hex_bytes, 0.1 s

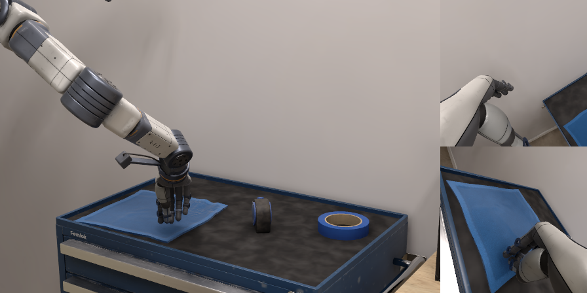R -125 573 1514, -2 100 5, -11 -5 99, 0, tips 13 46 120, 26 53 126, 3 52 125, -13 54 122, -28 56 110. L -228 107 1793, 0 100 0, -56 0 -83, 96, tips 15 12 123, 21 -106 124, 4 -106 125, -13 -107 122, -28 -104 102. Camera 611, 0 26 97, 100 1 0

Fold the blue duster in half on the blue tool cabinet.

7C18617DE8037E98DF98F80C7D38007F68348038068087F480083C7FE80C8247F9800800800800800800000800800800800800800800800800800800800800800800
